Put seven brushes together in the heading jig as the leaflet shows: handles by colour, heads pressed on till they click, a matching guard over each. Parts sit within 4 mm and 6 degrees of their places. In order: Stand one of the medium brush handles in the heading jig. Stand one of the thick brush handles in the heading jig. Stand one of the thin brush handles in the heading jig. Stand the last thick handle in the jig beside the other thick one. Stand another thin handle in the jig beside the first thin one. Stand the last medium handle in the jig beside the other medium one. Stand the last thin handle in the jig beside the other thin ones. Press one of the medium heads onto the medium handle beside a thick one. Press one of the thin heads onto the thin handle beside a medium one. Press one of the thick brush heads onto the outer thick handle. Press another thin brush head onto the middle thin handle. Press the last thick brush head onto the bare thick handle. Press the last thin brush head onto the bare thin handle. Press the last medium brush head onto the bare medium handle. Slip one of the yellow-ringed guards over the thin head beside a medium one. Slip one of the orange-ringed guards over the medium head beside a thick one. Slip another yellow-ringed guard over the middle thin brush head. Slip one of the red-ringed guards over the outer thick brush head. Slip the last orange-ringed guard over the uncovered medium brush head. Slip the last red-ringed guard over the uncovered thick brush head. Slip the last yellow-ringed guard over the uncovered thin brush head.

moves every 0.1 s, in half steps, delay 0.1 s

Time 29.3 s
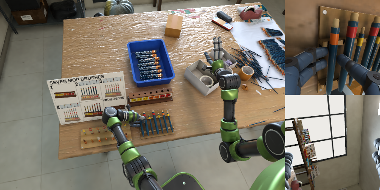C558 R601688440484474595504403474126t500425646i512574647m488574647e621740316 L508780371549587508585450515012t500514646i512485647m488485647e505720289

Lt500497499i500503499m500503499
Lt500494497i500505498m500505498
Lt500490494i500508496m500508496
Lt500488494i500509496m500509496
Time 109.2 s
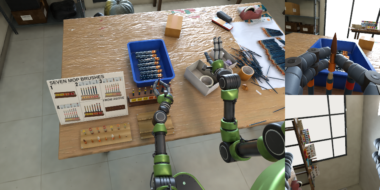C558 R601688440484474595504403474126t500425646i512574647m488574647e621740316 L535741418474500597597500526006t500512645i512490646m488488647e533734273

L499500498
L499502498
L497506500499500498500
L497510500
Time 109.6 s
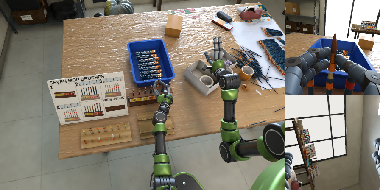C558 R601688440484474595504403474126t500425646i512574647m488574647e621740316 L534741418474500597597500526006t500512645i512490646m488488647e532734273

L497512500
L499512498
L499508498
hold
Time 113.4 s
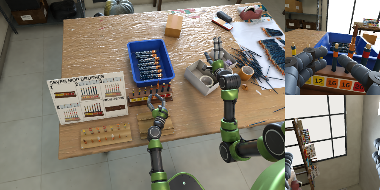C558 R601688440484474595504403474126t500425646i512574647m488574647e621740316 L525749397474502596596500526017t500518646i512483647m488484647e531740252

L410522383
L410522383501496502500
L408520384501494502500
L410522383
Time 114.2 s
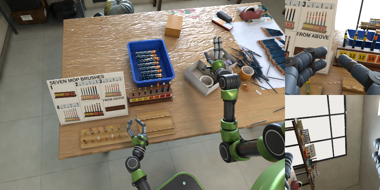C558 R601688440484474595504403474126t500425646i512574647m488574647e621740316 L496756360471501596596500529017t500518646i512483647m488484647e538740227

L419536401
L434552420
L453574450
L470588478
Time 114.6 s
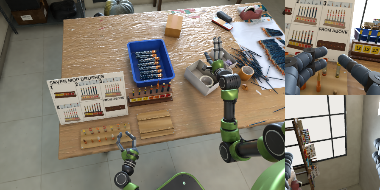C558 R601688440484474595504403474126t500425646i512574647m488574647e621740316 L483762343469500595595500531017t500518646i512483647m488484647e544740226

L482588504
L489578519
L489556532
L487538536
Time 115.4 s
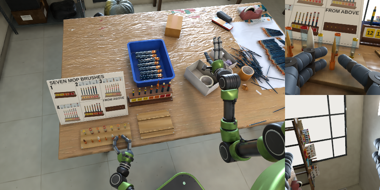C558 R601688440484474595504403474126t500425646i512574647m488574647e621740316 L477781347468500595595500532017t500518646i512483647m488484647e534741235

hold
hold
Lt500495500i500504500m500505500
Li500505500
Lt500494500m500506500
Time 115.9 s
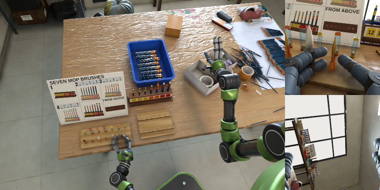C558 R601688440484474595504403474126t500425646i512574647m488574647e621740316 L477781348468500595595500532016t500517646i512484647m488484647e534741236

Lt500494500i500505500m500506500
Lt500494500i500505500m500506500
Lt500500499i500505500m500501499
Lt500497498i500501499m500504498
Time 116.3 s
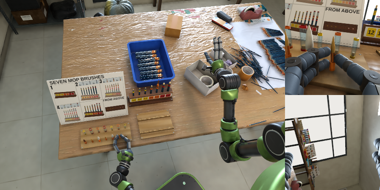C558 R601688440484474595504403474126t500425646i512574647m488574647e621740316 L477781348468500595595500532005t500511646i512489647m488489648e534741236

Lt500493497i500503498m500506497
L502498499t500491497i500503498m500507498
L502492499
L502484499i500505498m500508497
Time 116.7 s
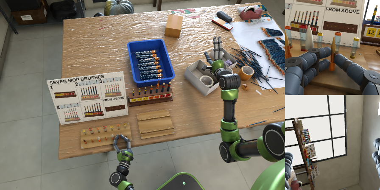C558 R601688440484474595504403474126t500425646i512574647m488574647e621740316 L477781348468500595595500532004t500510645i512490646m488489647e534741236

L500466500
L500448500
L502426499
L505410503
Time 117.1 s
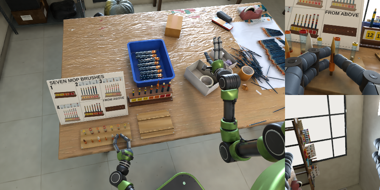C558 R601688440484474595504403474126t500425646i512574647m488574647e621740316 L477777348468500595595500532004t500510645i512490646m488489647e535741235

L516406520501500502500
L530412540
L548428567501502502500
L561442587
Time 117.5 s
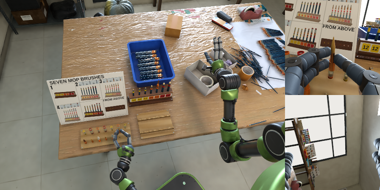C558 R601688440484474595504403474126t500425646i512574647m488574647e621740316 L479763351468500595595500532004t500510645i512490646m488489647e538741232

L571452599500504500500
L576456606500506500500
L577458607
L579458609502506499500
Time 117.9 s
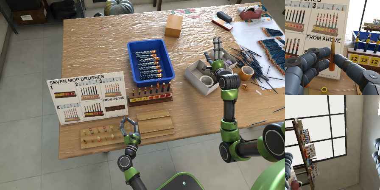C558 R601688440484474595504403474126t500425646i512574647m488574647e621740316 L489755365469500595595500531004t500510645i512490646m488489647e534741234

L579460609
L577460607500506500500
L577460607
L575460607
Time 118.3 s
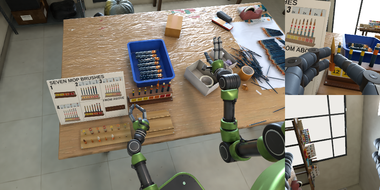C558 R601688440484474595504403474126t500425646i512574647m488574647e621740316 L501748383471500596596500529004t500510645i512490646m488489647e530741244

L568466605500504500500
L558474602
L542486594500504500500
L527494586
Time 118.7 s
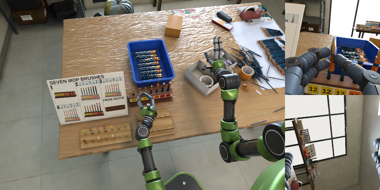C558 R601688440484474595504403474126t500425646i512574647m488574647e621740316 L512743401473500596596500527004t500510645i512490646m488489647e528739258

L514500566
L508502545
L504500525
hold
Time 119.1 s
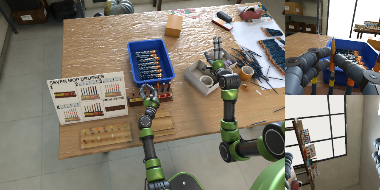C558 R601688440484474595504403474126t500425646i512574647m488574647e621740316 L515743413474500597597500526004t500510645i512490646m488489647e527735269

hold
hold
hold
L499502498
L499504498500500503500
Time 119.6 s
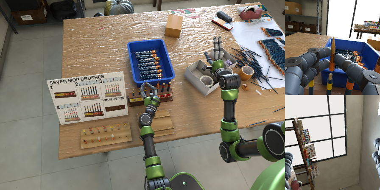C558 R601688440484474595504403474126t500425646i512574647m488574647e621740316 L516743415474500597597500526004t500510645i512490646m488489647e527735271

L499508498
L499512498499500506500
L500514500
L500514500
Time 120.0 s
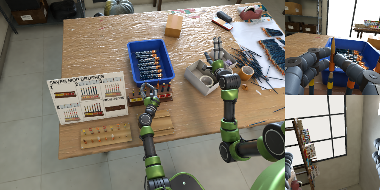C558 R601688440484474595504403474126t500425646i512574647m488574647e621740316 L516744415474500597597502526004t500510645i512490646m488489647e527735271

L500510500500500503500
L500508497
hold
hold
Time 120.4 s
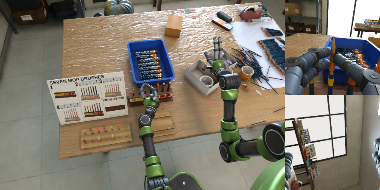C558 R601688440484474595504403474126t500425646i512574647m488574647e621740316 L516746415474500597597504526004t500510645i512490646m488489647e527734272

hold
L499502498t500492497i500506498m500510496
L499506498t500486494i500511496m500514494
L499510498t500482491i500514494m500518492
L500514497
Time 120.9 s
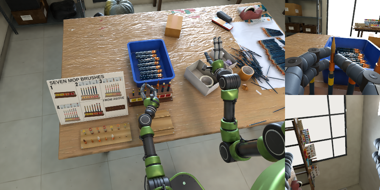C558 R601688440484474595504403474126t500425646i512574647m488574647e621740316 L516747415474500597597504526003t500510645i512490646m488489647e527734272

L500518497
L500522497m500518491
L499522496
L499522496
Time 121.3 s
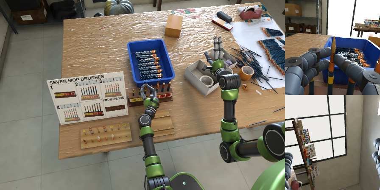C558 R601688440484474595504403474126t500425646i512574647m488574647e621740316 L516748415474499597597504526002t500509645i512491646m488489647e527734273

hold
hold
hold
L499512496t500487494i500510495m500514494
L499510496t500495498i500504498m500505498
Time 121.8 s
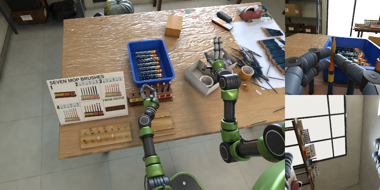C558 R601688440484474595504403474126t500425646i512574647m488574647e621740316 L516749415474499597597504526002t500509645i512491646m488490647e527734273

L499506496t500501500i500499500m500499500
L500504497t500502500i500498500m500498500
L500500497t500503500i500497500m500497500
Lt500503500i500497500m500497500
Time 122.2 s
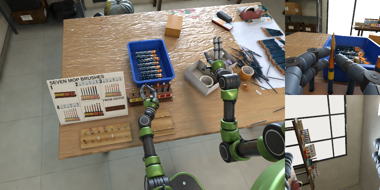C558 R601688440484474595504403474126t500425646i512574647m488574647e621740316 L515750415474500597597504526008t500512646i512488647m488487648e527734272

L501494489t500508500i500493500m500494499
L502496480t500506500i500495500m500496499
L502498460
L498500443
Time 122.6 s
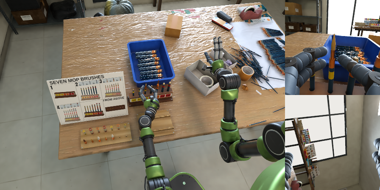C558 R601688440484474595504403474126t500425646i512574647m488574647e621740316 L516749414474500597597504526019t500518646i512483647m488482647e527735271

L482504420502498499500
L464508403
L444510391
L431514384502496499500
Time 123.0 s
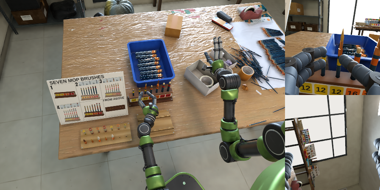C558 R601688440484474595504403474126t500425646i512574647m488574647e621740316 L513750401474500597596503526020t500519646i512482647m488482646e528738261

L424516382
L420518380502496499500
L418518381502496499500
L418518381
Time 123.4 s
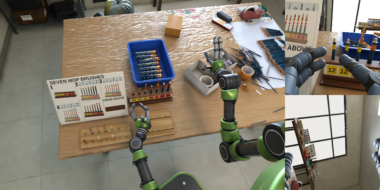C558 R601688440484474595504403474126t500425646i512574647m488574647e621740316 L501753383472500596596503528020t500519646i512482647m488482646e530741246

L421518381502496499500
L421518381502496499500
L421518381500496497500
L418518381500496497500
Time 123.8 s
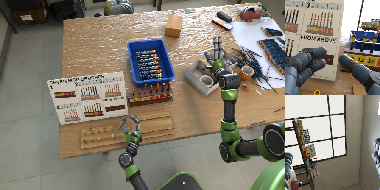C558 R601688440484474595504403474126t500425646i512574647m488574647e621740316 L488756364471500596596502529020t500519646i512482647m488482646e534741235

L420520383502494499500
L423524387
L434538404502496499500
L446554425
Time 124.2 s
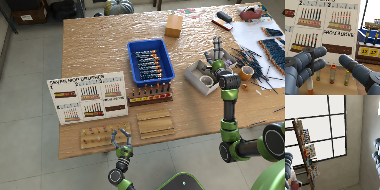C558 R601688440484474595504403474126t500425646i512574647m488574647e621740316 L476760345469500595595501531020t500519646i512482647m488482646e539741231

L464576457
L475588484500498500500
L486586508
L489572522
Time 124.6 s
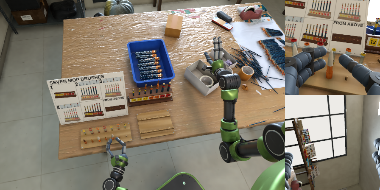C558 R601688440484474595504403474126t500425646i512574647m488574647e621740316 L470771339468500595595500532020t500519646i512482647m488482646e538741233

L489550532
L489532534
L489518532
L493512523
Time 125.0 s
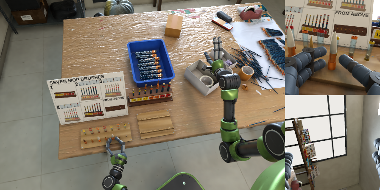C558 R601688440484474595504403474126t500425646i512574647m488574647e621740316 L468780343468500595595500532020t500519646i512482647m488482646e532741238

L496504514
L499502506
hold
hold
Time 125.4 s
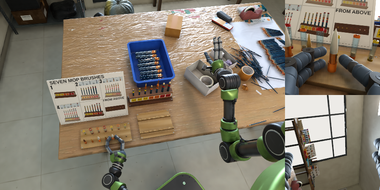C558 R601688440484474595504403474126t500425646i512574647m488574647e621740316 L467781346468500595595500532020t500519646i512482647m488482646e529741240

Lt500496500i500504500m500504500
Lt500495500i500505500m500505500
Lt500495500
Lt500495500i500505500m500505500
Lt500499500i500505500m500501500
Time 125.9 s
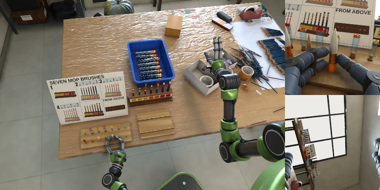C558 R601688440484474595504403474126t500425646i512574647m488574647e621740316 L467781346468500595595500532012t500515646i512486647m488485647e529741240

Li500505500
Lt500496498i500502499m500503499
Lt500492497i500503498m500506498
Lt500489496i500504497m500508497
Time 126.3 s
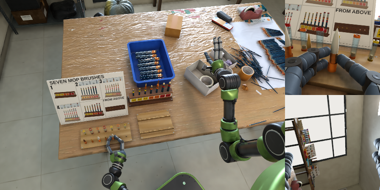C558 R601688440484474595504403474126t500425646i512574647m488574647e621740316 L467781346468500595595500532010t500514646i512488647m488486647e529741240

L500492497i500506497
L500484497t500492497m500508497
L500464497
L502444499
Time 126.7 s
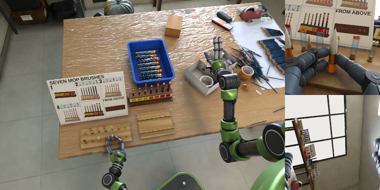C558 R601688440484474595504403474126t500425646i512574647m488574647e621740316 L467780346468500595595500532009t500512645i512488646m488486647e529741240

L503422500
L509406505
L528406519502502499500
L550416534502504499500
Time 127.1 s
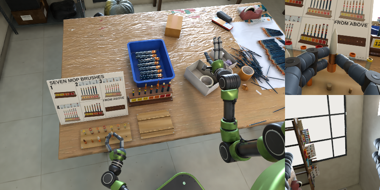C558 R601688440484474595504403474126t500425646i512574647m488574647e621740316 L468768347468500595595500532009t500512645i512488646m488486647e533741237

L576434554502506499500
L595450568501506502500
L607460576501508502500
L613464579501508502500
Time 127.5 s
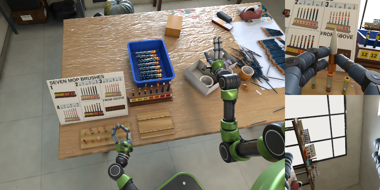C558 R601688440484474595504403474126t500425646i512574647m488574647e621740316 L479757355470500595595500530009t500512645i512488646m488486647e536741234

L615466580500510500500
L615466580500510500500
L613466581500510500500
L615466580
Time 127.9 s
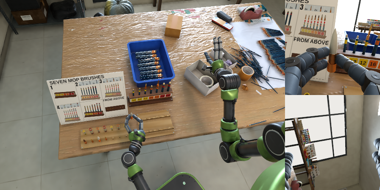C558 R601688440484474595504403474126t500425646i512574647m488574647e621740316 L497752369475500597597500525009t500512645i512488646m488486647e534741234

L615466580502508499500
L615466580500510500500
L613464581500510500500
L613466581500510500500
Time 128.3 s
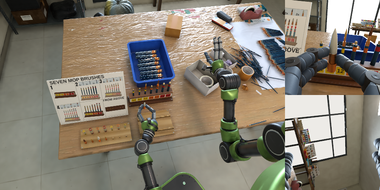C558 R601688440484474595504403474126t500425646i512574647m488574647e621740316 L515747382479500598598500521009t500512645i512488646m488486647e532741239

L615466580500510500500
L615466580500510500500
L615464580500508500500
L610466581500508500500
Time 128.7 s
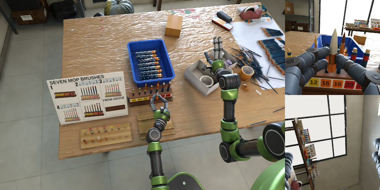C558 R601688440484474595504403474126t500425646i512574647m488574647e621740316 L533742396483500599599500517009t500512645i512488646m488486647e531740250

L600470581500508500500
L586476582
L563486583500506500500
L541494580
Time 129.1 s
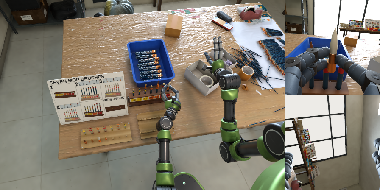C558 R601688440484474595504403474126t500425646i512574647m488574647e621740316 L549738409487500599599500513009t500512645i512488646m488486647e534737263

L521500565
L509502547
L503502526
L500500510
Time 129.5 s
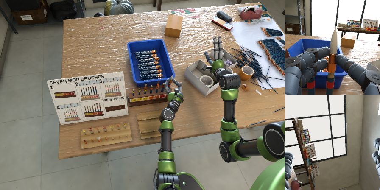C558 R601688440484474595504403474126t500425646i512574647m488574647e621740316 L553738420488500599599500512009t500512645i512488646m488486647e536733275

hold
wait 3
L499500498
L499502498m500509496
L500508500498500501500
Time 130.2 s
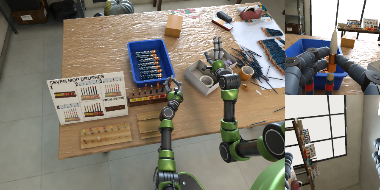C558 R601688440484474595504403474126t500425646i512574647m488574647e621740316 L553738421488500599599500512009t500512645i512488646m488486647e536732277

L500510500
L500512500497500502500
L499512498
L499510498
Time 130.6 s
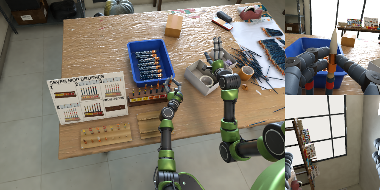C558 R601688440484474595504403474126t500425646i512574647m488574647e621740316 L553740422488501599599501512009t500512645i512488646m488487646e536732278

hold
L499502498
hold
L499500496
hold
